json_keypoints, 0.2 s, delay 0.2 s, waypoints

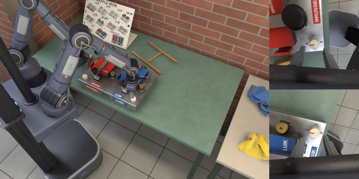R 439 -360 961, 1 0 -100, -81 -59 0, 45. L 325 -13 958, 1 -1 -100, -99 -11 -1, 45. Base. Camera -114 -1017 2096, 40 47 -79, 75 -67 -1
{"right": {"points": [438.7, -359.8, 1081.1, 465.6, -340.8, 961.2, 413.0, -379.1, 961.0]}, "left": {"points": [324.1, -12.3, 1078.2, 293.1, -16.8, 957.9, 357.8, -9.7, 958.5]}, "base": [0.0, 0.0, 0.000]}

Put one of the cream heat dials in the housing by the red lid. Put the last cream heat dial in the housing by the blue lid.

{"right": {"points": [438.5, -359.2, 1172.2, 454.1, -330.9, 1052.1, 423.8, -388.5, 1052.2]}, "left": {"points": [324.8, -13.4, 1150.6, 299.2, -32.2, 1030.4, 352.4, 5.3, 1030.8]}, "base": [-0.1, 0.9, 0.000]}
